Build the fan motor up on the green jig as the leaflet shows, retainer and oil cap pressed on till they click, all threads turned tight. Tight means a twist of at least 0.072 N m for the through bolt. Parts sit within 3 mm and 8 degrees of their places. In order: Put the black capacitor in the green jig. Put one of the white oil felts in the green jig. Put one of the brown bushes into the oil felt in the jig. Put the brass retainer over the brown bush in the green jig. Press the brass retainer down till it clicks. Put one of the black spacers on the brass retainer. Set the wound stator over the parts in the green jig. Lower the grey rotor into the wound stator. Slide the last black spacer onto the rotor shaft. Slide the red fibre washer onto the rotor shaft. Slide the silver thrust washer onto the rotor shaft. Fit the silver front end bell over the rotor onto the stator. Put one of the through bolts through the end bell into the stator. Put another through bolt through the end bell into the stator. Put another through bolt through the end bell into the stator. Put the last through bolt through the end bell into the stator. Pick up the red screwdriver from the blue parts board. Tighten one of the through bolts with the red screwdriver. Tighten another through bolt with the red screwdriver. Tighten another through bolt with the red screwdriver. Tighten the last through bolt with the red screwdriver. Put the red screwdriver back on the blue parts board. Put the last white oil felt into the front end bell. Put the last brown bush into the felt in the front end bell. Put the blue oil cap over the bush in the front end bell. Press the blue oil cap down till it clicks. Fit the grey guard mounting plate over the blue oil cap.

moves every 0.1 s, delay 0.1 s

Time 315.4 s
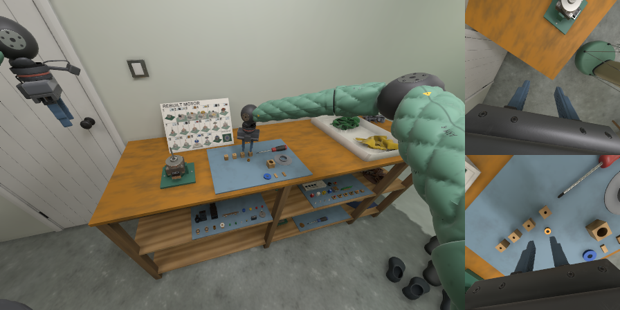C539 R522639425500600500598500481030e615539350 L366565368500600500558500419049e308550262

hold
hold
hold
R501505498
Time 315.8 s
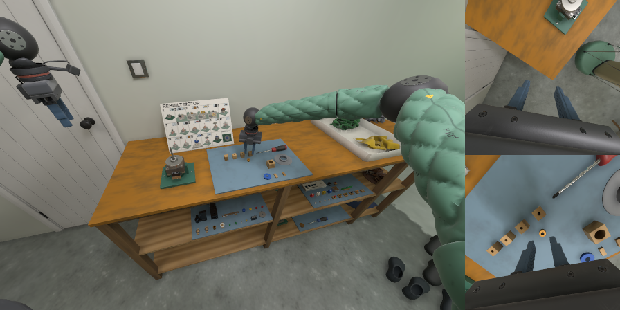C539 R524641424500600500598500481030e617540350 L366566368500600500558500419049e308550262

R501512499
R501522499
R501526499
R501523499
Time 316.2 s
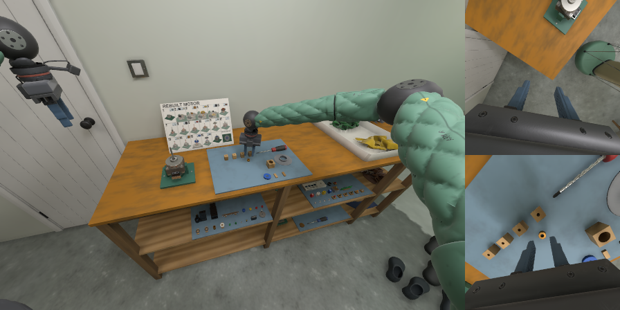C539 R524646424500600500598500481030e616543351 L366565368500600500558500419049e308550263

R501515499
R501506499
hold
hold
